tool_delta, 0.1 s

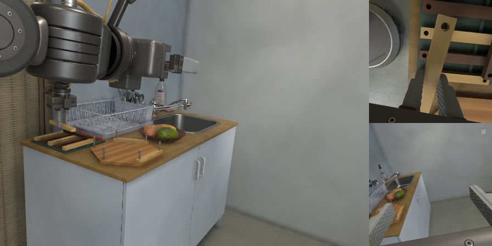R -38 23 511, 42 8 90, 90 0 -43, 110. L -490 347 1213, 0 100 0, 59 0 81, 20. Base. Camera 1311, 2 24 97, 100 -9 0

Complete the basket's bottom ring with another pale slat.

R500501501 L438522499500500516480 B500500500
